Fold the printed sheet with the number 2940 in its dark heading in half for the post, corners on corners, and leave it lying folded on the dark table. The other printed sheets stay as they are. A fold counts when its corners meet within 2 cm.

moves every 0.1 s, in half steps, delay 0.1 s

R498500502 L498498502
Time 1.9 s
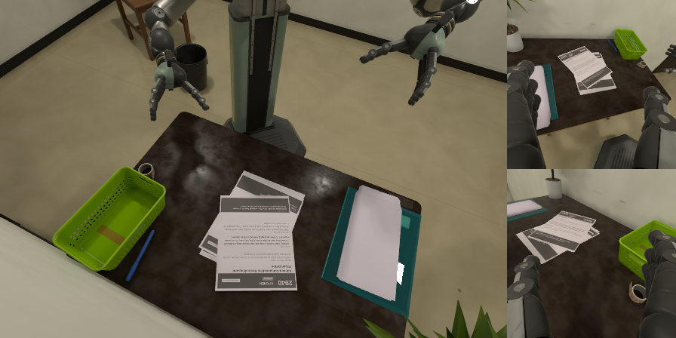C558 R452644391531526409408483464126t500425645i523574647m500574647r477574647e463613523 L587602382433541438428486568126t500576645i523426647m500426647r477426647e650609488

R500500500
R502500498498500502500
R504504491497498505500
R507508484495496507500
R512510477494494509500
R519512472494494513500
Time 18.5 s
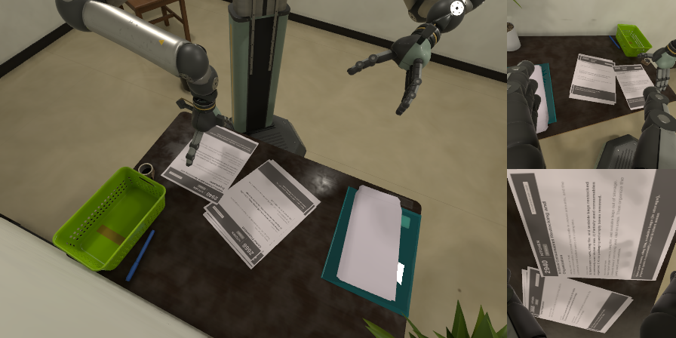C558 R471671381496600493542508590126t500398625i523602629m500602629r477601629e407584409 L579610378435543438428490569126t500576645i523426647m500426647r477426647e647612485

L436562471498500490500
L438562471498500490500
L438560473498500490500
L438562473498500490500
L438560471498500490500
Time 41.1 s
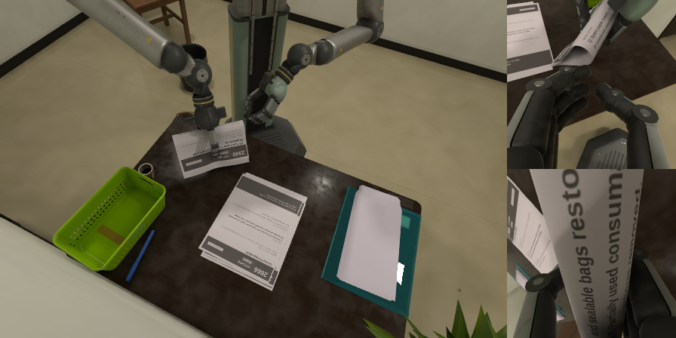C558 R476674375516586452469551580000t500489644i523501645m500506646r477501645e396571420 L506664403439557445433500574006t500514645i523490647m500490647r477490647e611638491

R502496502478468500500 L488510492t500499500i500500499m500500499
R504498501478468500500 L490510490i500499500m500499500
R506500501478468502500 L490510490
R506500501480468502500 L490510492
R506502499481468497500 L488510492
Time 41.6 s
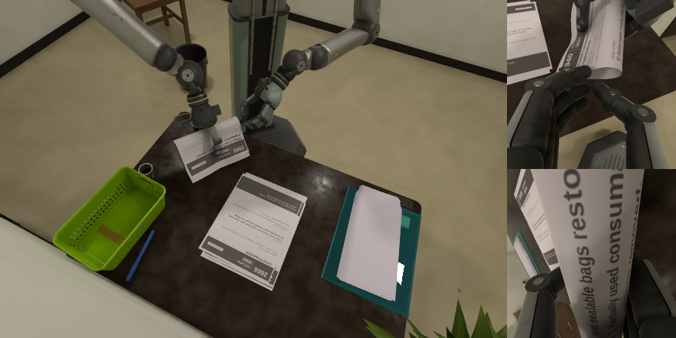C558 R477674375531577444447563556000t500489644i523501645m500506646r477501645e394570423 L502667400439557445433500574003t500512645i523491646m500491646r477491647e607638489

R506506499482468493500 L488510492
R508506499484468491500 L488510490
R508508500486468490500 L490510490
R510508500486468490500 L490510492e491500485
R510510498486466490500 L488510492
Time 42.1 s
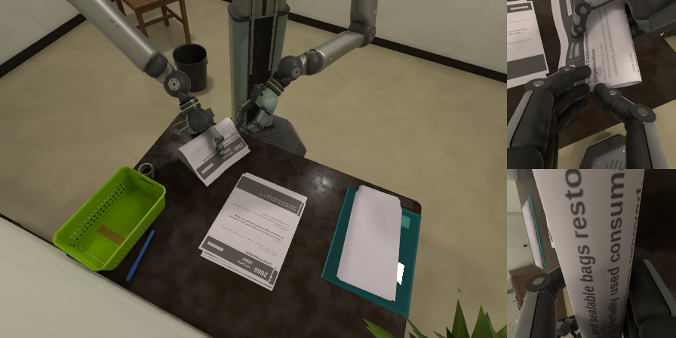C558 R479675375552565445437573528000t500489644i523501645m500506646r477501645e394570424 L499670397439557445433500574003t500512645i523490646m500490646r477491647e603639487

R509512496486466490500 L488510492
R509512496486468490500 L488510492
R508516499488470490500 L490510492
R504524499490476492500 L490510492
R500530502495488497500 L490512492
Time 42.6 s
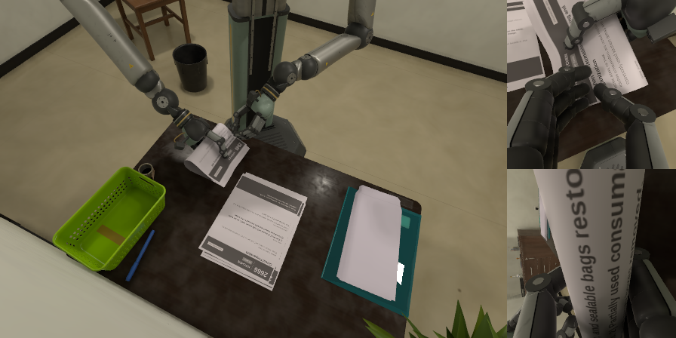C558 R482679374573553457440580498000t500489644i523501645m500506646r477501645e395575423 L496674394439557445433500574003t500512645i523490646m500490646r477491647e600639484

R499530504 L490508492
R499522504 L493504495
R498512502 L496502499
L500502500
hold
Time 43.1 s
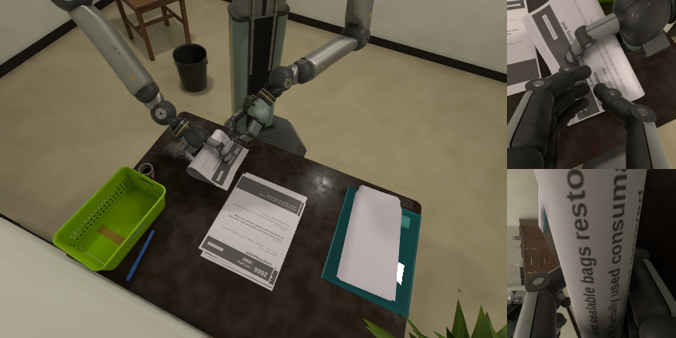C558 R482686374576551460442581494000t500489644i523501645m500506646r477501645e397581422 L493676392439557445433500574003t500512645i523490646m500490646r477491647e597640482

hold
hold
L500504500
L499512496
L499518492
L498524490
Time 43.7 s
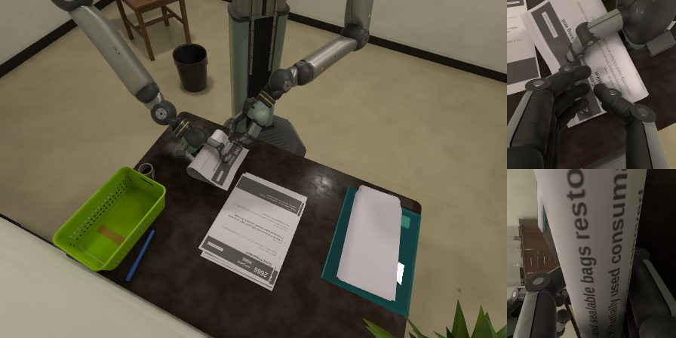C558 R482686374576551460442581494000t500489644i523501645m500506646r477501645e397581422 L493678391439557445433500574003t500512645i523490646m500490646r477491647e597640482

L499526494
L500528498e497498493
L500522502
L502514502
hold
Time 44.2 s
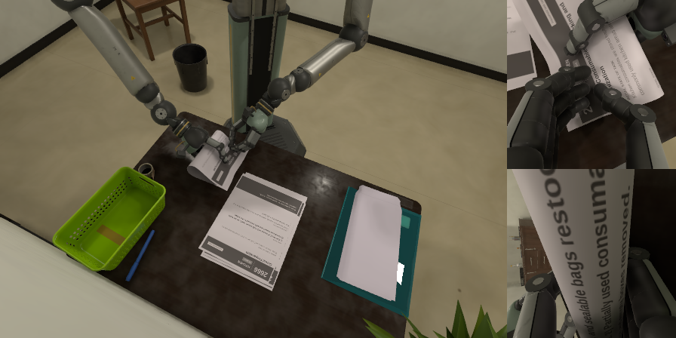C558 R482686374576551460442581494000t500489644i523501645m500506646r477501645e398581422 L493685389439557445433500574003t500511645i523490646m500490646r477491647e595639480

Rr500499500 Lr500499500
hold
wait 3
L500502502
hold
Rm500494498 L501502504
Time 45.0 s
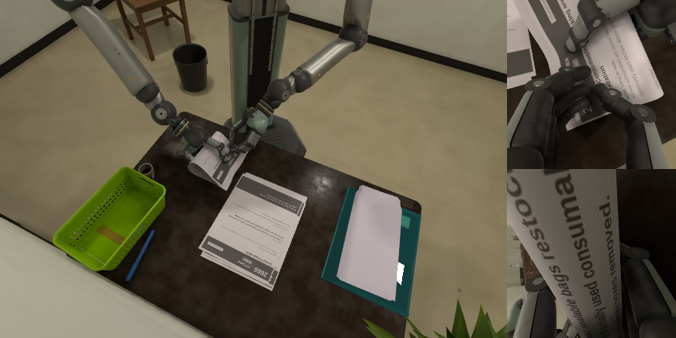C558 R482686374576551460442581494000t500488644i523501645m500506646r477502646e398581422 L493686389439557445433500574003t500512645i523490646m500490646r477490647e595639480

hold
L501504504
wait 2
R500496502t500501499i500504501m500499499r500503500
R500494502t500486502i500521504m500516502r500520503
R500492502t500468502i500539503m500535501r500538502 Lr500501500
R500492502t500464501i500541501m500540500r500540500
R496496503t500471500r500536499
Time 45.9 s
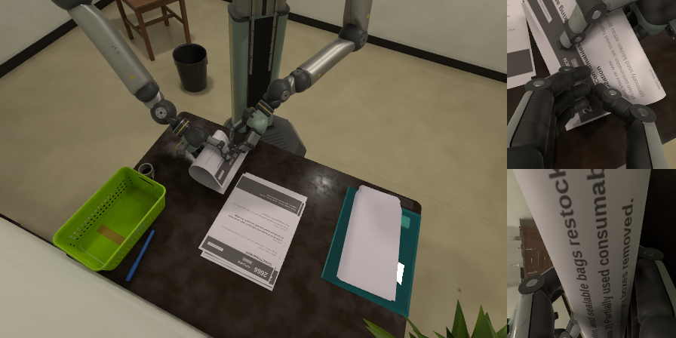C558 R482684374576551459442581494034t500473646i523525649m500525649r477517647e397580422 L493686389439557445433500574003t500512645i523490646m500490646r477490647e595639480

R493502505i500517498r500534498
R489506506t500492499i500507499m500515498r500534497
R487506506m500514498r500534496
R483506507m500513499r500535496 L500504502
R481508510m500512499r500534495
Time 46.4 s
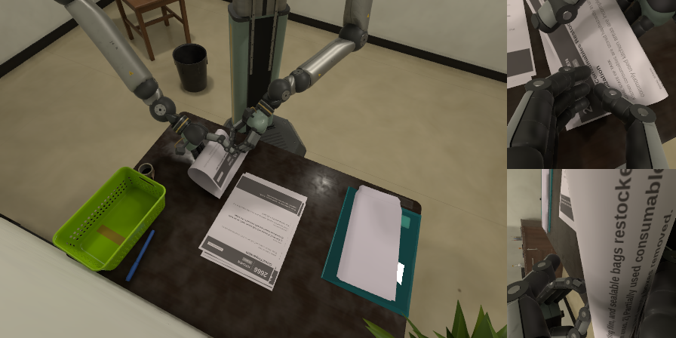C558 R482682374576551459442581494077t500451645i523547647m500546646r477537646e396578422 L493686389439557444433500574003t500512645i523490646m500490646r477491646e595639480

R474508513504500499500r500533495
R463508517508500499500r500533495
R449506520514500497500r500532495 Lr500500501
R441502523517500495500m500505500r500531495 Lr500499501
R436498526517500495500m500503500r500530495
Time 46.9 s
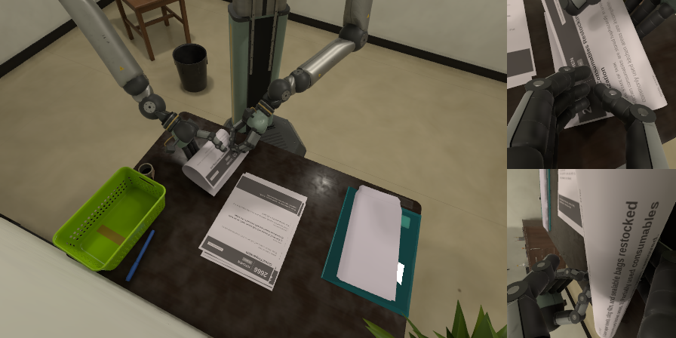C558 R474680376577552463444583500085t500450645i523547647m500553646r477548645e395573424 L493686389439557445433500574003t500512645i523490646m500490646r477491646e595639480

R436496526517498495500m500501500
R439492524517498495500m500495501
R445488520517500495500m500494501r500518496
R457478518516504497500m500494501r500513498
R470464516510508500500m500496500r500505500 Lr500498501
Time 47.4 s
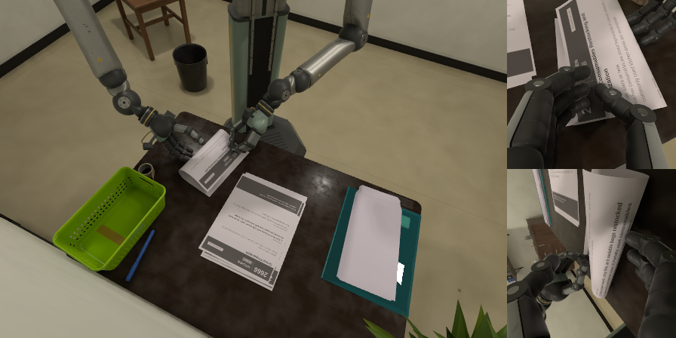C558 R459677381580553471448585514082t500451645i523547647m500551647r477567643e392565426 L493686389439557445433500574003t500512645i523490646m500490646r477491646e595640480

R485450509505512503500r500488503
R495444505503514506500r500479504
R501452504503512504500r500480503
R503468504501508504500r500487502
R503484504
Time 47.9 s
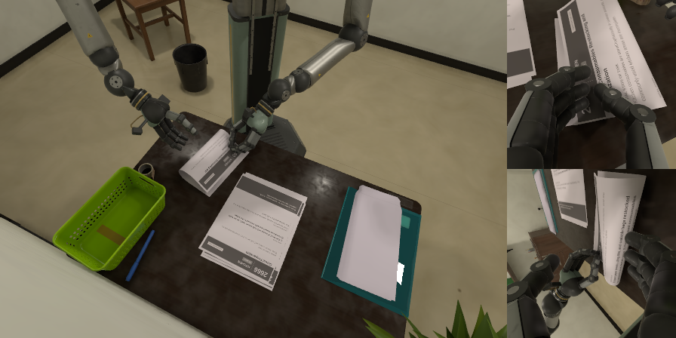C558 R456665383574557465448582523080t500451645i523547647m500548646r477553646e390551429 L493686389439557445433500574003t500511645i523490646m500490646r477491646e595639480

Rr500497500
hold
hold
Lr500498501
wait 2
R509500494500502500500 Lr500497502
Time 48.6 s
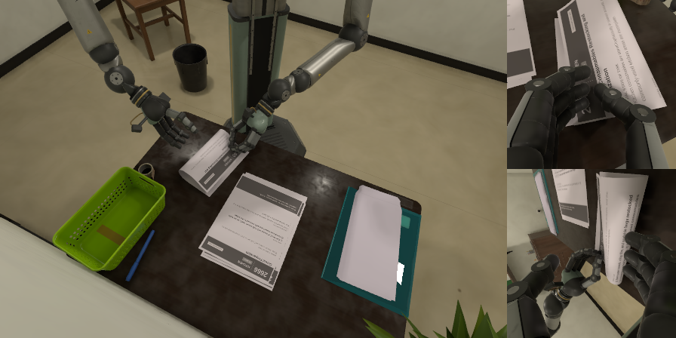C558 R456664383574558465447582524080t500450645i523547647m500548646r477548647e390548430 L493686389439557445433500574003t500512645i523490646m500490646r477491646e595639480

R518500488500506500500
R529500482500510500500
R536500477500512500500
R540502474500512500500
R538504475500512500500
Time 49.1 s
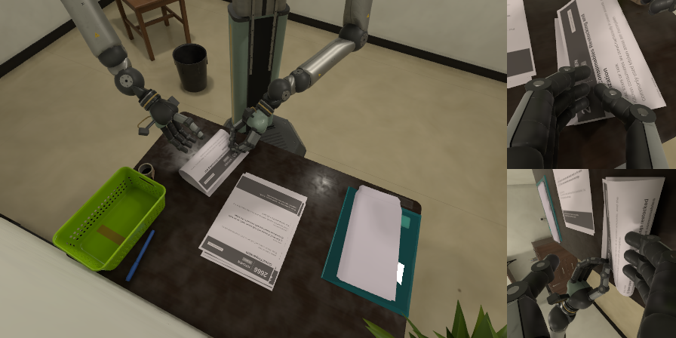C558 R462664378571558459449582528080t500450645i523547647m500548646r477548647e391551429 L493686389439557445433500574003t500512645i523490646m500490646r477491647e595639480

R533510482500510500500 Lr500497501
R524518487498508500500 L500502502
R513530494
R504538499500502500500 L500504502r500497501
R500532502
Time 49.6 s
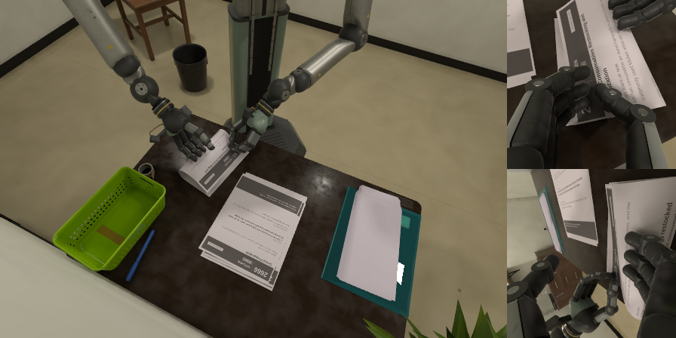C558 R469670373568557454452582531080t500450645i523547647m500548646r477548647e391560427 L493686389439557445433500574003t500511645i523490646m500490646r477491647e595640480

R499520504 L500502502
R499510504
R500502502 L500504502
hold
hold
R500502502 L500498502
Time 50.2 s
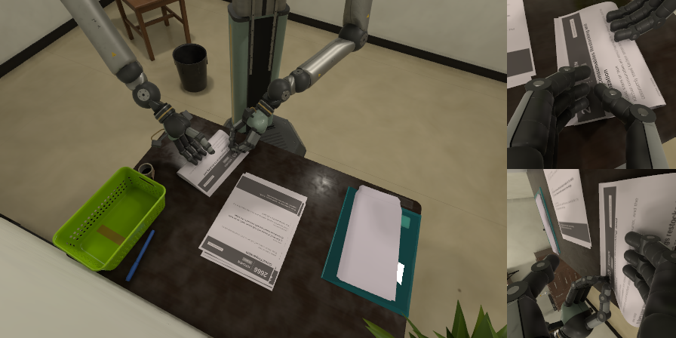C558 R468674373568557454452582531080t500450645i523547647m500548646r477548647e392564426 L493686389439557445433500574003t500512645i523490646m500490646r477490646e595640480

R500504502 L500496502
R504502499 L504494499
R508498499 L507496497
R510498498 L509496496r500501500
R509498496 L509498496r500502499
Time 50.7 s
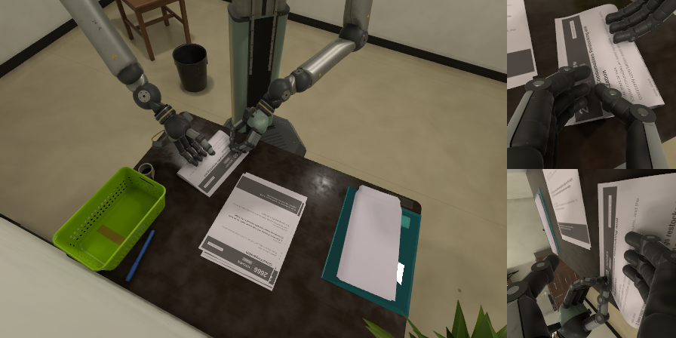C558 R469675373568557454452582531080t500450645i523547647m500548646r477548647e392565425 L493685389439557445433500574003t500511645i523490646m500490646r477488648e596639480

R507498497 L507498497
R508498499 L506498497
L504498499
hold
R500498502
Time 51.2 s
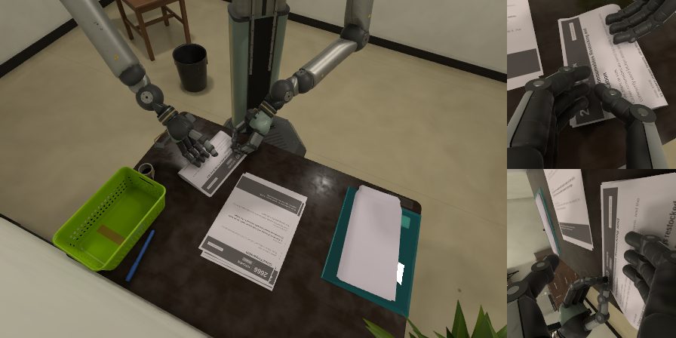C558 R471675372568557454452582531080t500450645i523547647m500548646r477548647e393566425 L495685388439557445433500574003t500512645i523490646m500490646r477490647e596639480

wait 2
L500504502
L500508502
L500508502
L501508504
hold
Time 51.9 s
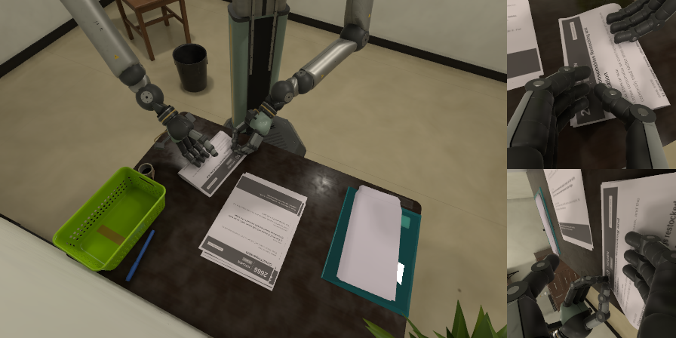C558 R471675372568557454452582531080t500450645i523547647m500548646r477548647e393566425 L495686387439557444433500574003t500512645i523490646m500490646r477491646e596639480

hold
hold
R498488500 Lr500500501
R496478499
R493474493 L501506504
R488478490
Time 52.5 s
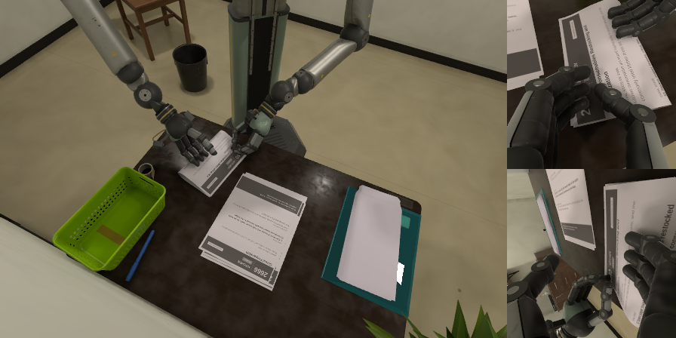C558 R470672371568558454452582531080t500450645i523547647m500548646r477548647e392564425 L495686387439557444433501574003t500512645i523490646m500490646r477491646e596639480

R484488489 L501506504r500499501
R482500491
R485512495
R486520503
R485524509
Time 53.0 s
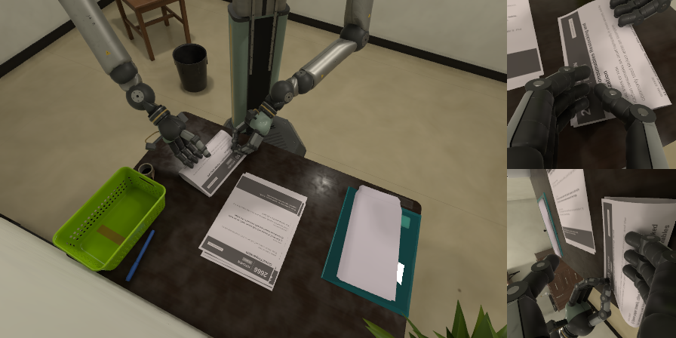C558 R466672369568557454452582531080t500450645i523547647m500548646r477548647e392562426 L495686387439557444433501574003t500512645i523490646m500490646r477491646e596639480

R482528513
R481526516 Lr500499502
R482522513
R489512508
R497504505 L501506504r500498501
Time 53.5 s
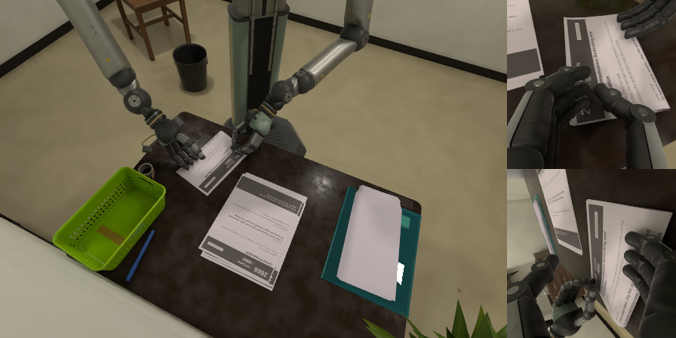C558 R461679372568557454452582531080t500450645i523547647m500548646r477548647e392566426 L495686387439557444433501574003t500512645i523490646m500490646r477491647e596639480

hold
hold
hold
R500504502
R500508502
R500508502
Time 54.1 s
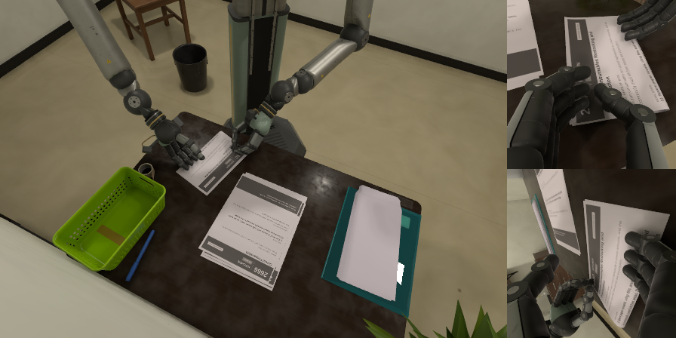C558 R460680372568557454452582531080t500450645i523547647m500548646r477548647e393567426 L495686387439557444433501574003t500512645i523490646m500490646r477491647e596639480

R502506502 Lr500498500
R502506502
Lr500498500
Ri500503500 L503504504
Rm500503501r500504501
Ri500504499m500504500r500504500 L503506504
Ri500505499r500505500
Rm500505500 Lr500499501
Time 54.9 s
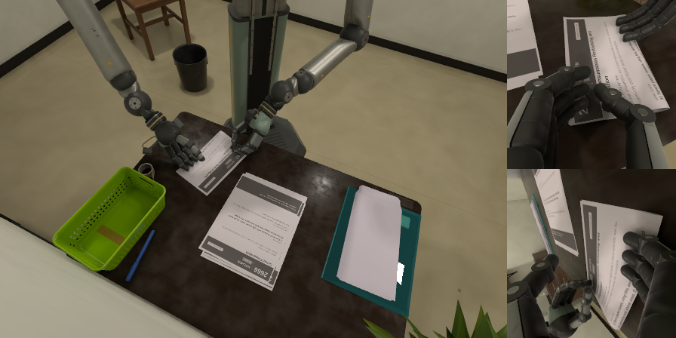C558 R460681372568558454452582531078t500450645i523546647m500546647r477546647e393568425 L495686387439557444433500574003t500512645i523490646m500490646r477490646e596639480

R502498502i500505500r500505500
R503488504i500505500m500505500r500506500
R503476507
R506466511i500501500m500501500r500501500 L503506504
R517464523i500498500m500498500r500498500
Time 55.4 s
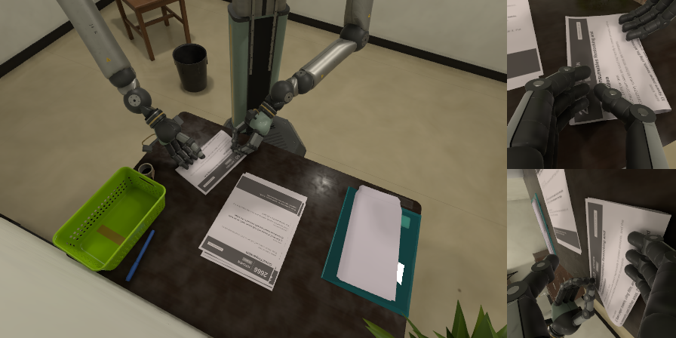C558 R461678372568558454452582531082t500450645i523551646m500550647r477551647e392566426 L495686387439557444433500574003t500512645i523490646m500490646r477491646e596639480

R528470542r500497500
R537480558
R545490567
R545502569
R542512561
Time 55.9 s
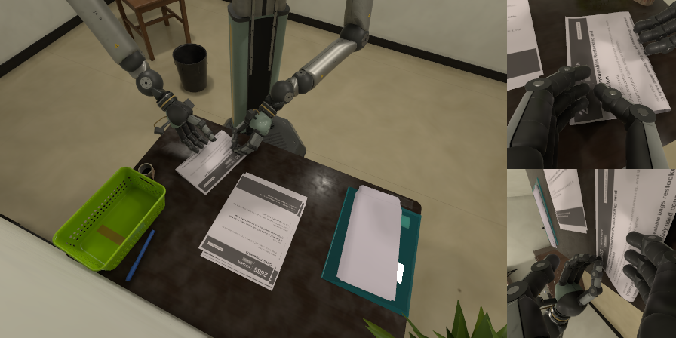C558 R470673386568558454452582531080t500451645i523549646m500549647r477548647e391562427 L495686387439557445433500574003t500512645i523490646m500490646r477490646e596639480

R531520547
R520526529
R509528515
R503524506
R500520502
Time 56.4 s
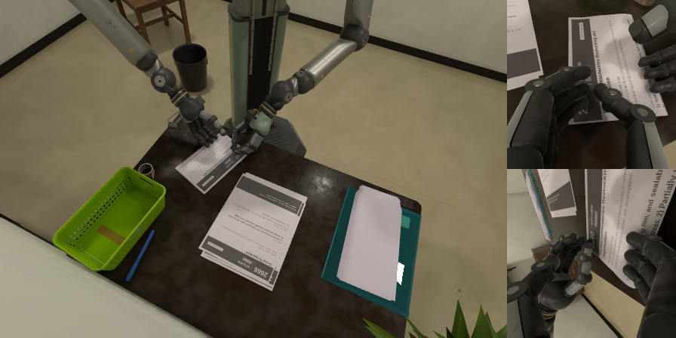C558 R476679395568557454452582531080t500451645i523549646m500549647r477548647e392570427 L495686387439557445433500574003t500512645i523490646m500490646r477490646e596639480

R502514502
R500510502
Lr500499501
Rr500504500
Ri500504501m500505500r500505500
Ri500505501r500506500
R500498502t500499500i500508501m500508500r500509500 L503502504t500503500i500496500m500496500r500495501
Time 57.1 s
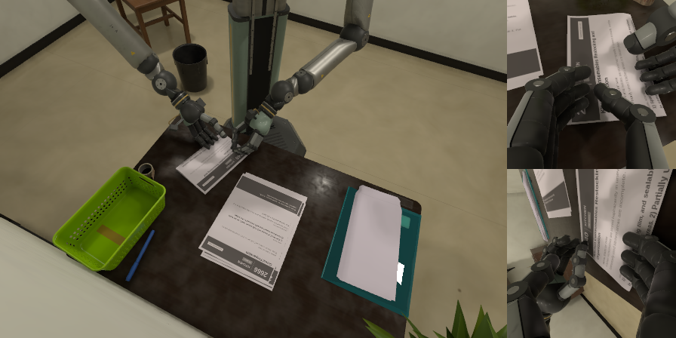C558 R476682395568558454452582531077t500450645i523545646m500544646r477544647e393573427 L495686387439557444433500574003t500512645i523490646m500490646r477491647e596639480

R500488502t500495500i500513500m500513500r500514499 L503490504t500507500i500493501m500493501r500490501
R500468502t500492500i500517499m500517499r500518499 L507470507t500510500i500490501m500490501r500485501
R497440505t500489500i500519498m500519498r500520498 L517444513t500512500i500489500m500489500r500487499
R486426511t500488500i500512499m500512499r500511499 L534436520500498500500t500513500i500488500m500488500r500489499
R467430520t500487500i500507500m500507500r500506500 L555444522500494500500t500513500i500488500m500488500r500491499e547494524
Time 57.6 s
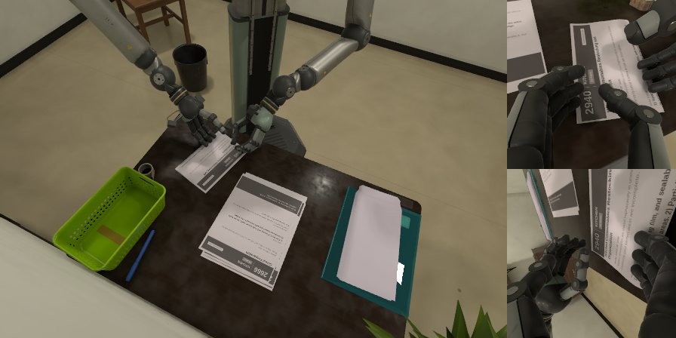C558 R475675395568558454452582532099t500444645i523561647m500561646r477562646e392566427 L497680389439557445433500574020t500519645i523482647m500482647r477478648e599639481

R452438525t500486500i500506501m500506501r500505501 L567454520500490500500t500513500i500487500m500487500r500490500e554492529
R444444527t500487500i500506501r500504502 L572460517500490500500t500513500i500488500m500488500r500489500
R440446529i500505500m500505501r500505501 L572462517500490500500i500491500m500491500
R440446529r500503500 L573462519500490500500
R448450528i500501500m500502500e507440515 L573462519500490500500
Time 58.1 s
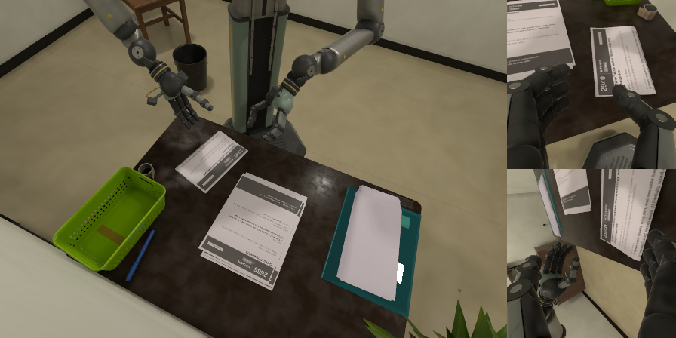C558 R462658401568558454451582531126t500426645i523573647m500572646r477572647e391544429 L514667393444557440427500568054t500536645i523465647m500465647r477464647e612637490

R463464521e506462511 L573462519500490500500
R478480512 L566466516500490500500
R491492506 L547476512
L528484507498496500500e524486508
Le513492502
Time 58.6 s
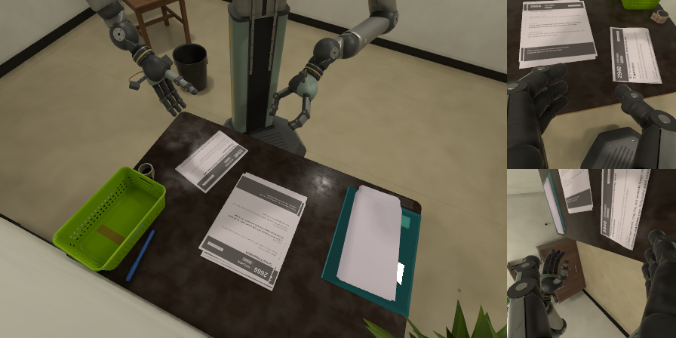C558 R453650405568558454452582531126t500424645i523574647m500574647r477574646e393534431 L532658398449558436422500562059t500539645i523463647m500463647r477463647e625632498

L504498501
hold
hold
hold
hold
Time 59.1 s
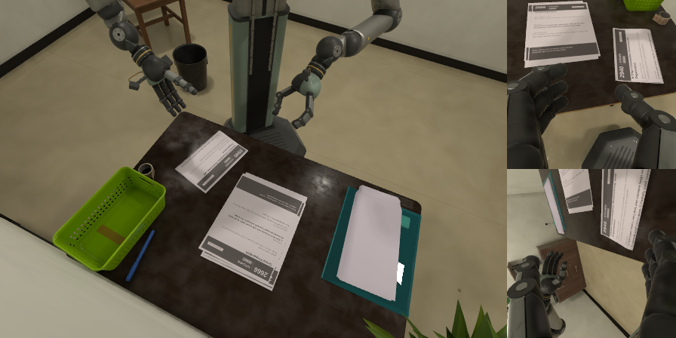C558 R453650405568557454452582531126t500424645i523574647m500574647r477574646e393534431 L534657398450557435421501561059t500539645i523463647m500463647r477463647e627631498

hold
hold
hold
hold
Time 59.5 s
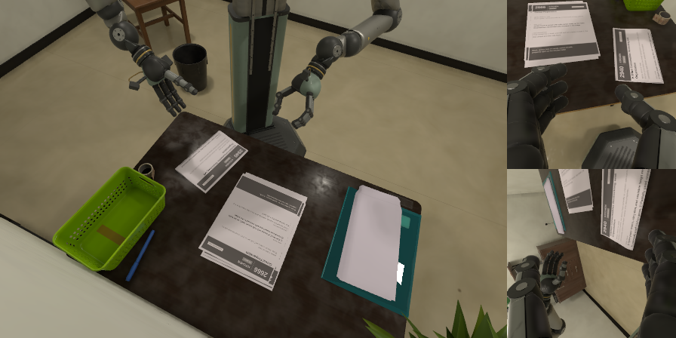C558 R453650405568557454452582531126t500424645i523574647m500574647r477574646e393534431 L534657398450557435421501561059t500539645i523463647m500463647r477463647e627631498

hold
hold
hold
hold
hold
L500498502
done
